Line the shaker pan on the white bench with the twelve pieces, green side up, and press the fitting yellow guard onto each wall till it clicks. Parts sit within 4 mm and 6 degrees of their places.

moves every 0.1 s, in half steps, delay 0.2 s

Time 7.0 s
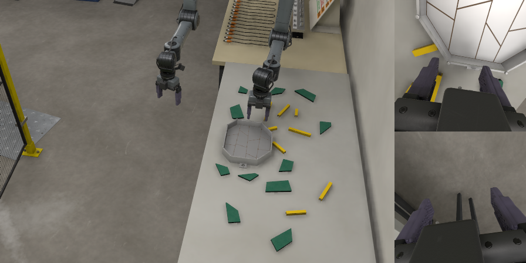C540 R472809667500600500416500554094e494750754 L579807631500600500401499517067e602755718

L634500506499500498500
L632500508
L631500510
L631500513
L629500514
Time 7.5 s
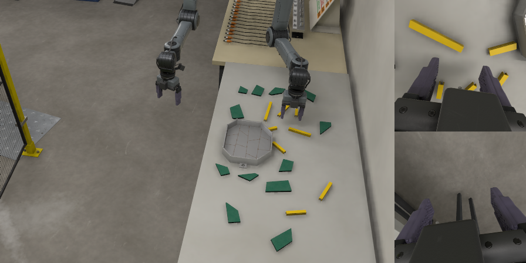C540 R472809667500600500416500554094e494750754 L613807632500600500401500517067e600755720

L619498514
L602498514
L569500509
L535500504
L513500501
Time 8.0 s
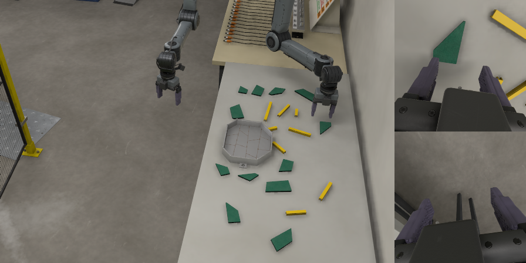C540 R472809667500600500416500554094e494750754 L649807637499600500401499517067e601755712

hold
hold
hold
L499520498
L499542498
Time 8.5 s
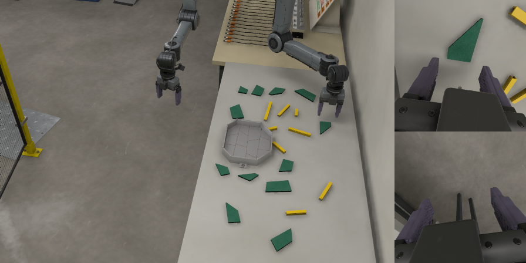C540 R472810667500600500416500554094e494750754 L652807637500600500401500517067e602755711

L500552500
L502552499
L502536499
L500516500499500498460
L498506501500500500460
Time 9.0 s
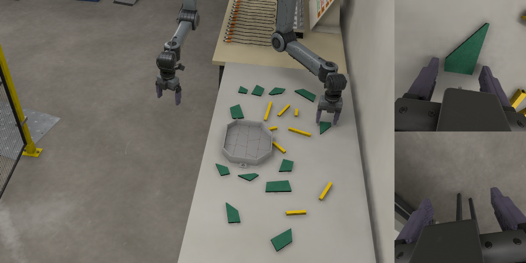C540 R472810667500600500416500554094e494750754 L652819637500600500401500517067e606755713

L500506500500500500460
hold
L500500500
L500500500500500500460
L500500500500500500490
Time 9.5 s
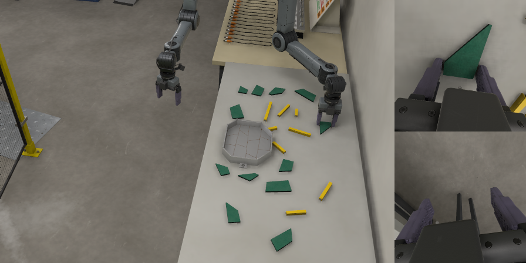C540 R472810667500600500416500554094e494750754 L652820637501600500401501517050e608755714

L500500500500500500490
L500500500500500500490
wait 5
L491474494
L475448486
L442440468
L413444449500502500500
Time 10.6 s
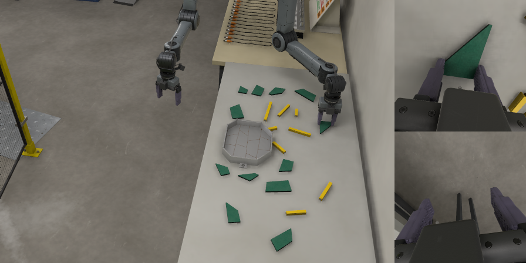C540 R472810667500600500416500554094e494750754 L650816636501600500401501517049e605755714

L392466437
L383490432501502502500
L380500431
L379500430
L379500430
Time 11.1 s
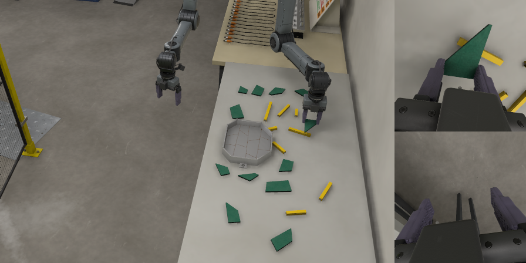C540 R472810667500600500416500554094e494750754 L627807623501600500402501518049e604755709

L380500431
L379500430498502501500
L382500430
L388500435
L404498444
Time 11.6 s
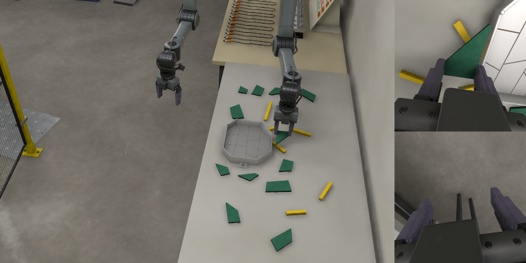C540 R472810667500600500416500554094e494750754 L593807603501600500402501519049e603752693

L436498463
L467500482
L488502494
hold
hold
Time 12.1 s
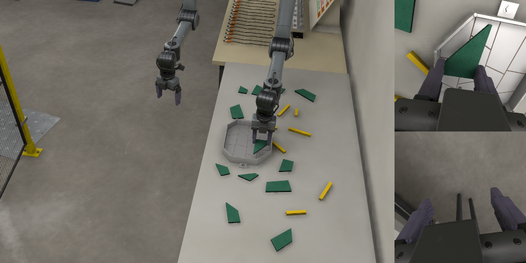C540 R472809667500600500416500554094e494750754 L571807591501600500402501519049e596746677

hold
L500514500500502500500
L500530500
L500536500
L500534500
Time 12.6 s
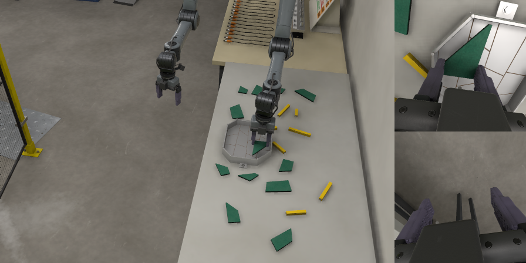C540 R472810667500600500416500554094e494750754 L571810590500600500402500520049e596745677

L500528500
L500520500
L500514500
L500512500500500500514
L500508500500500500505
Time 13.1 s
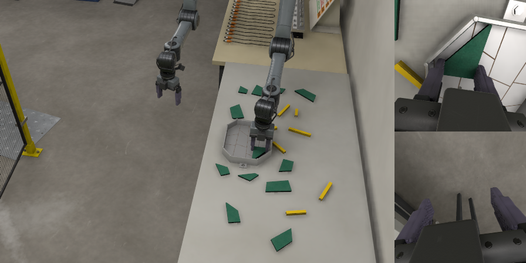C540 R472810667500600500416500554094e494750754 L571817590500600500402500520049e596745675

hold
hold
hold
hold
L501498502
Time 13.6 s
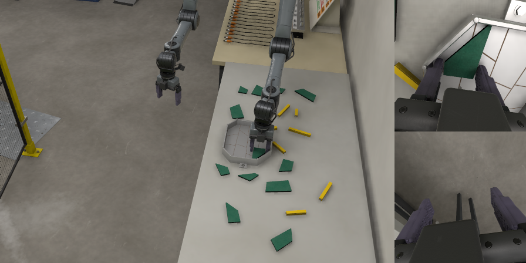C540 R472810667500600500416500554094e494750754 L571818590500600500402500520054e596745675

L500488500
L494482499
L467488499500502500500
L437498499
L422502498500504500500
L427504499
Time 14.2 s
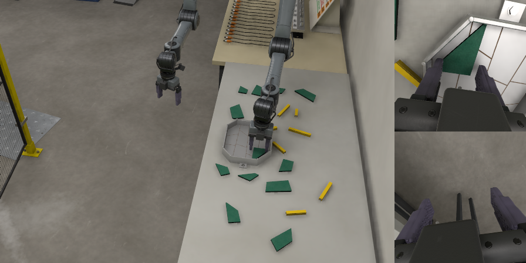C540 R472810667500600500416500554094e494750754 L568816590500600500402500520054e595744675

L459510498
L490518500
L513514498
L524504492
L526500491
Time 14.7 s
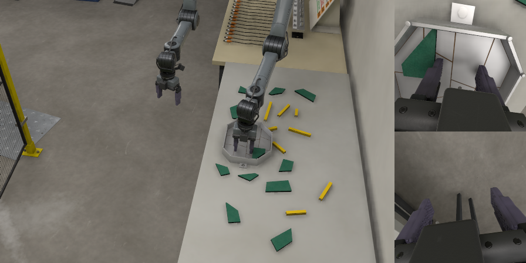C540 R472810667500600500416500554094e494750754 L554819590501600500402501522054e589741670

L521500492
L512500496
hold
hold
hold
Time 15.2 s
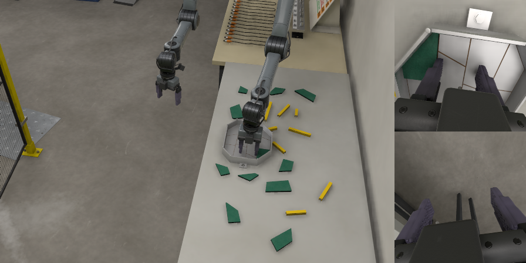C540 R472810667500600500416500554094e494750754 L559819588500600500403500522054e591741670

hold
hold
L503500500
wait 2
L498500501
L497496502
L497476502
L497456500500500500497
L499448498
L500450500
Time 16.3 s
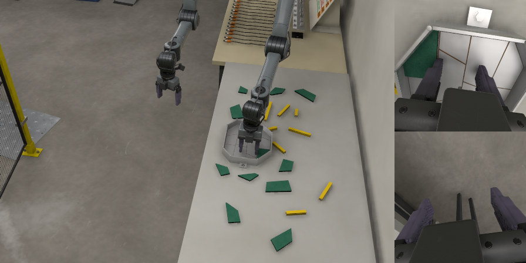C540 R472810667500600500416500554094e494750754 L559815589500600500402500522054e591742672

L500472500
L500492500
hold
hold
hold
hold
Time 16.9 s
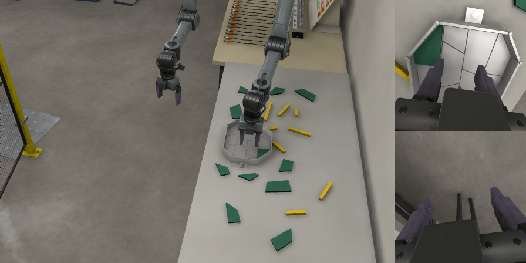C540 R472810667500600500416500554094e494750754 L559807589500600500402500522051e591742673

B501499499
B507497497
B516495495
B525492492
B532489489
B539487486
B546485484
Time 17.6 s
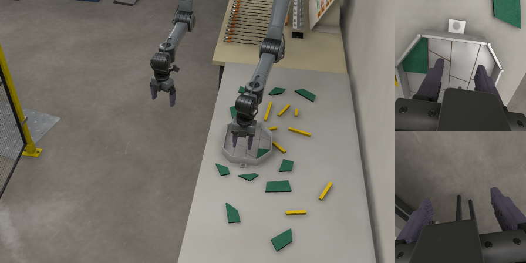C540 R461810662500600500417500556094e486750749 L546807582500600500403500525051e580742665

B551482482
B556481481
B559479479
B562478478
B563478478
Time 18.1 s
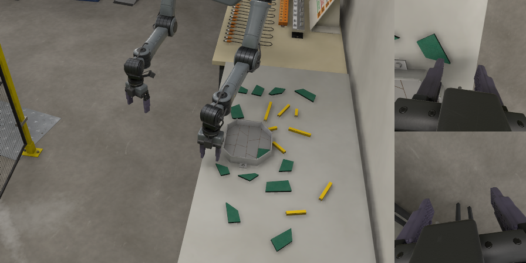C540 R430810650500600500421500562094e461750735 L509807564500600500405501532051e549742645

B564478478
B563478478
B561479478
B558480479
B555481481
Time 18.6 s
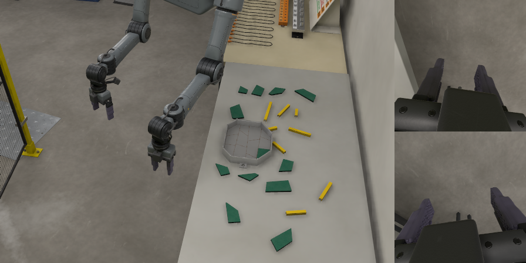C540 R391809639500600500427500568094e430750721 L462807547500600500408500540051e509742624

B550483483
B544485485
B537487487
B530489489
B523492492
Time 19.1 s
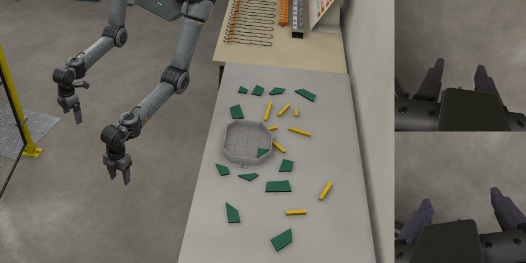C540 R363809633500600500431500573094e409750714 L429807537500600500411500545051e483742612

B515495495
hold
hold
hold
hold
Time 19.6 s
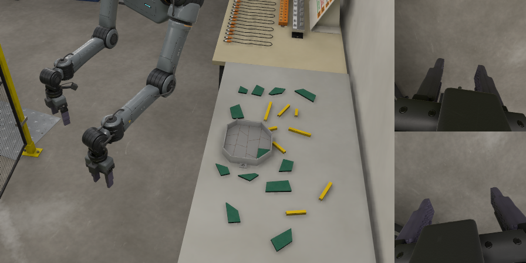C540 R353809632500600500433500574094e399750711 L417807534500600500412501547051e470742607

hold
hold
hold
L511500502500496500500
L528500504500488500500
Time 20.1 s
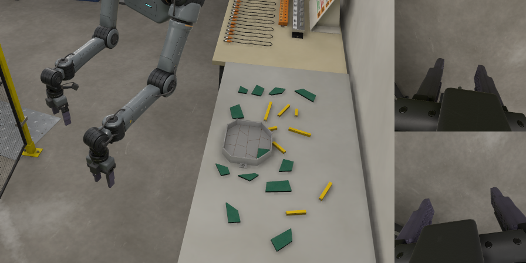C540 R354810632500600500433500574094e399750711 L417807534500600500412500547051e470742607

L564500510500470500500
L599500514500454500500
L625502518500444500500
L633502519500440500500
L636500520500438500500
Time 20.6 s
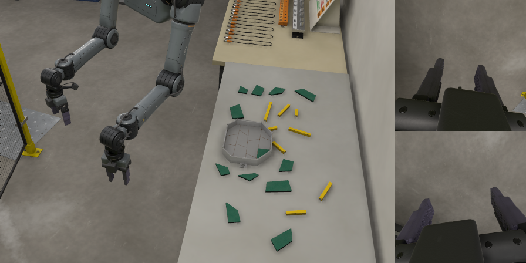C540 R354810632500600500433500574094e399750711 L438807537500600500401500515051e481749617

L639500520500436500500
L639502520502436499500
L637502519502438499500
L636500520500438500500
L639500520500436500500
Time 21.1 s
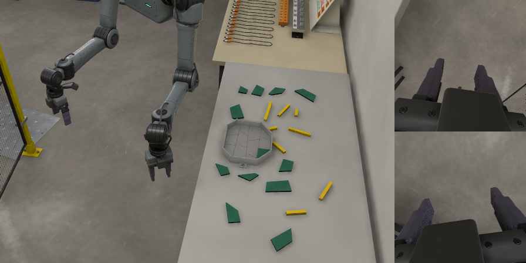C540 R354810632500600500433500574094e399750711 L477807543500600500410500456051e494754631

L637500519502438499500
L636500517500438497500
L637500519500436497500
L639500520502436499500
L637500519500438500500
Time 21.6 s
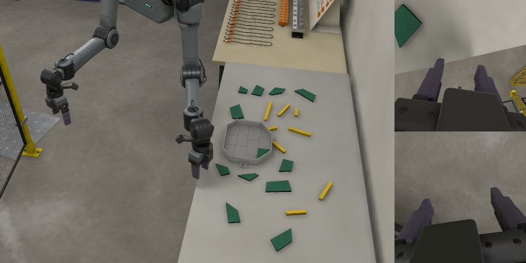C540 R354809632500600500433500574094e399750711 L512807548500600500447500415051e499755636

L633500516499440498500
L626502517500442497500
L612502515502448499500
L576500509500466500500
L537500503500484500500
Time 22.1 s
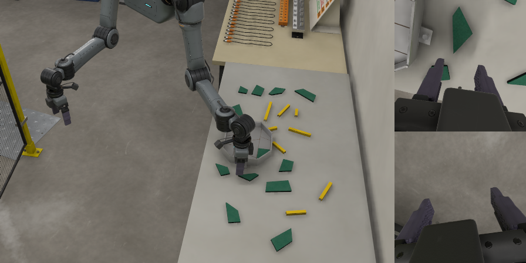C540 R354810632500600500433500574094e399750711 L552807554500600501508501400051e507753630

L511502502500494500500
hold
hold
hold
hold
hold
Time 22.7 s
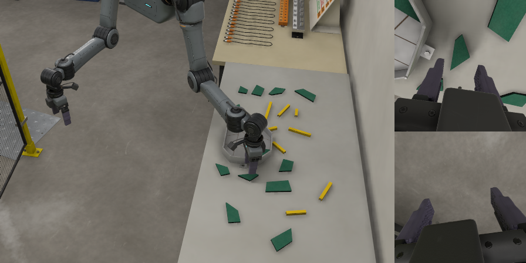C540 R354810632500600500433500574094e399750711 L557807554500600500516500401051e508753628

hold
L499500498
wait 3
L500520500500500497500
L502542499
L502554499
L503552498
L502536499
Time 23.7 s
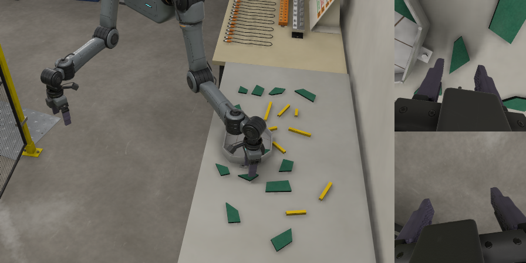C540 R354810632500600500433500574094e399750711 L557812554501600501515500401051e507753627

L500516500500500500460
L500506500500500500460
L502504499499500498460
hold
L498502501500500500464
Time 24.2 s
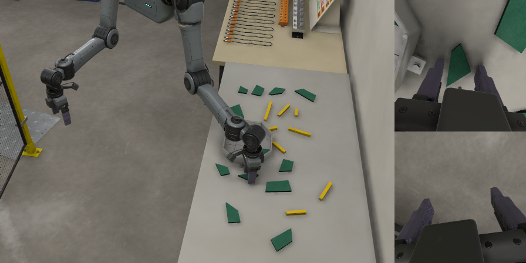C540 R354810632500600500433500574094e399750711 L557820554501600500516500401043e505752624

hold
hold
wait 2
L503476510500506500500
L508450529500516500500
L520440562500536500500
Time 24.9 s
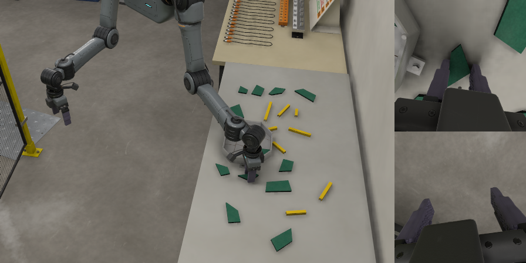C540 R353809632500600500433500574094e399750711 L557818554501600500514500401035e505753626

L531444594501556502500
L540466619501570502500
L544490629500576500500
L544500631502578499500
L543500630502578499500
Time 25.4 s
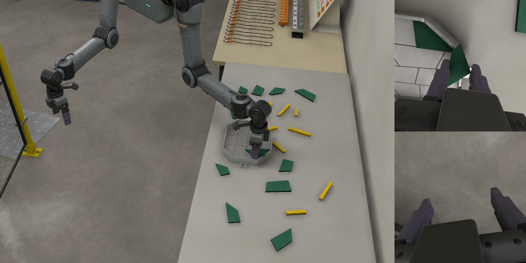C540 R354810632500600500433500574094e399750711 L566807581500600499460499408035e499755642

L541500621502572499500
L536502607502564499500
L525500571503544500500
L513500538503522500500
L505500514502508499500
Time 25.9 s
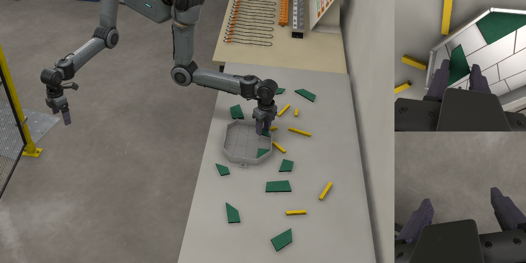C540 R354810632500600500433500574094e399750711 L576807611500600499414500449035e491755644

hold
hold
hold
hold
hold
L500514500
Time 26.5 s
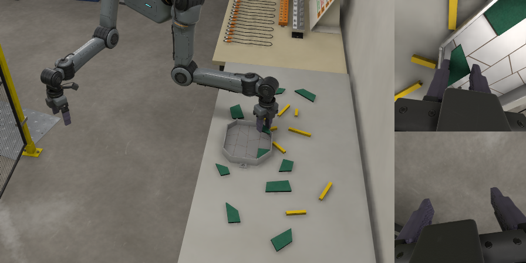C540 R354810632500600500433500574094e399750711 L576807613501600500412500452035e491755644

L500528500
L500534500
L500534500
L500528500
L500520500
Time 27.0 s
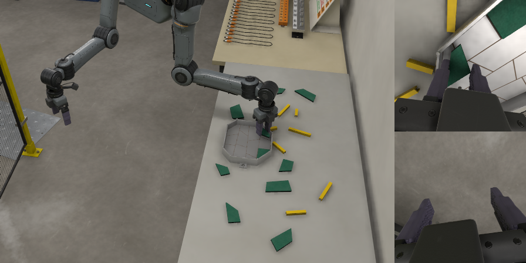C540 R354810632500600500433500574094e399750711 L576814613500600500412500452035e492755645

L500514500
L500512500500500500514
L500506500500500500505
hold
hold
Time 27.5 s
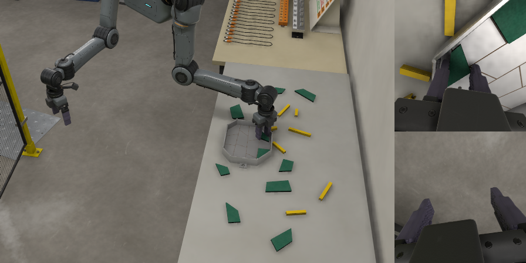C540 R354810632500600500433500574094e399750711 L576818613500600500412500452035e492755645

hold
L501500502
hold
L500492500
L499484498498498501500
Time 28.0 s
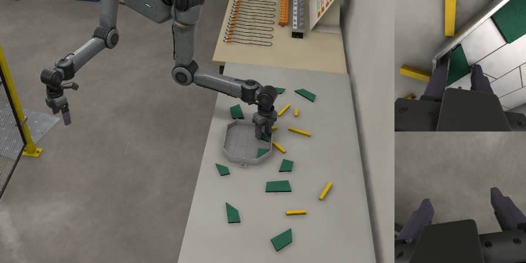C540 R354810632500600500433500574094e399750711 L576818613501600500412500452040e492755645

L495488489498486501500
L487498479500470500500
L479502468500452500500
L476502460500442500500
L478502464500448500500
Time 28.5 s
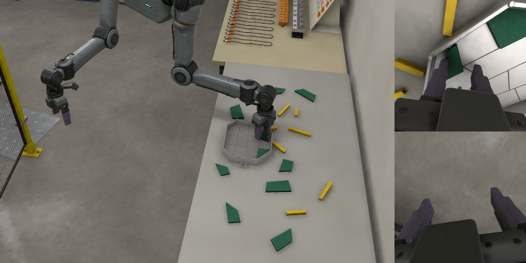C540 R354810632500600500433500574094e399750711 L574816608500600499426500433040e491755645

L486504473500462500500
L493512488500480500500
L500516497
L507512510
L513504518
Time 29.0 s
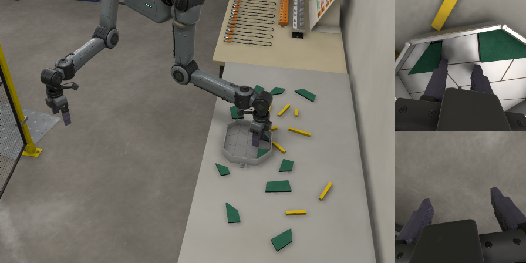C540 R354810632500600500433500574094e399750711 L570818602501600500449500414040e491755646

L516500518
L513500515
L507500510
hold
hold
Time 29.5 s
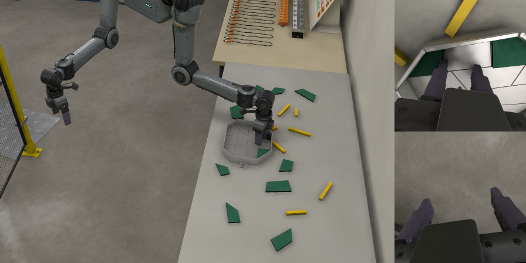C540 R354810632500600500433500574094e399750711 L574819606501600500448500414039e492755645

hold
L501500502
L502500503
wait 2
L500500500
L499494496
L496476488500494500500
L491456474500484500500
L479448441500464500500
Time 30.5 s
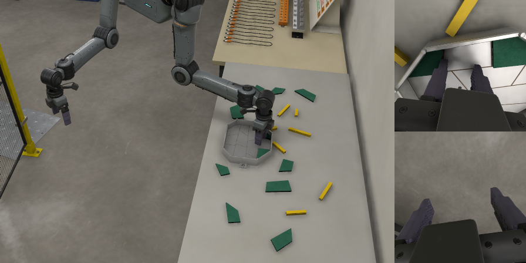C540 R354810632500600500433500574094e399750711 L573818606501600500449500414040e492755646

L467452410500442500519
L459470389500430500500
L456492379498422501500
L454500375498418501500
L454500375498420501500
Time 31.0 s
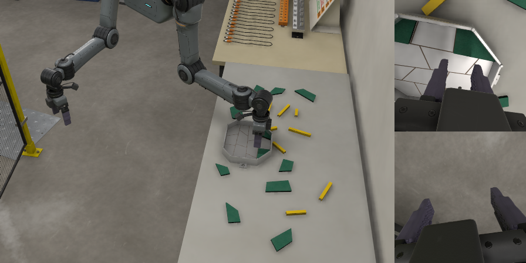C540 R354810632500600500433500574094e399750711 L566807587501600500488500401040e500755647

L455498377498420501500
L455498374498420501500
L455498374498418501500
L454498375498418501500
L455498377500420500500e478452378
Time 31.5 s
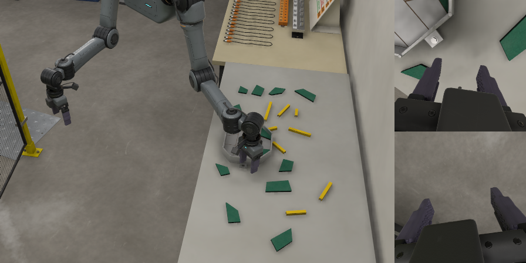C540 R354810632500600500433500574094e399750711 L553807549500600501568500427059e510750619

L456500379500422500500e467438373
L461500385499426498500e465422374
L463498398499434498500e474414390
L473498433497456500500
L485500466497478500500
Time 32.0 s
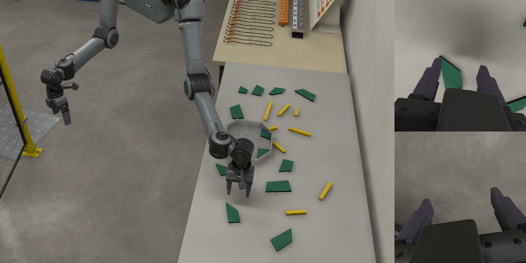C540 R354810632500600500433500574094e399750711 L541807518500600501599500487059e504736591

L495504489
L498502497
L499500498500500500500
hold
hold
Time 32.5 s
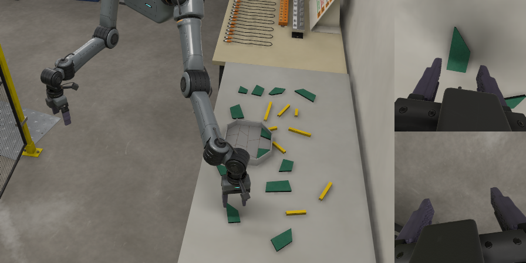C540 R354810632500600500433500574094e399750711 L538807508500600500600500509059e503726580

L502520499
L502542499
L500552497500502500500
L499552496
L499536496
